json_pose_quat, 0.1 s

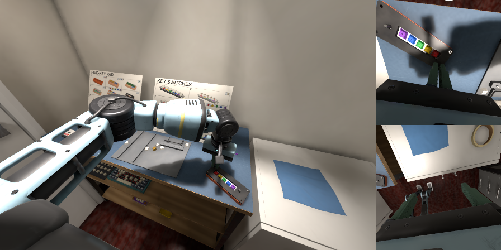R 414 -377 200, 0 0 -100, 0 -100 0, 110. L 532 20 33, 0 0 -100, 15 99 0, 5. Base. Camera 194 28 471, 76 25 -60, 32 -95 0
{"right": {"position": [0.414, -0.377, 0.200], "rotation": [0.000, 1.000, 0.000, 0.000], "gripper": 0.110}, "left": {"position": [0.532, 0.020, 0.033], "rotation": [0.001, 0.077, 0.997, 0.000], "gripper": 0.005}, "base": [0.000, 0.000, 0.000]}

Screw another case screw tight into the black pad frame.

{"right": {"position": [0.415, -0.378, 0.200]}, "left": {"position": [0.532, 0.020, 0.032], "rotation": [0.001, 0.304, 0.953, 0.000], "gripper": 0.000}}
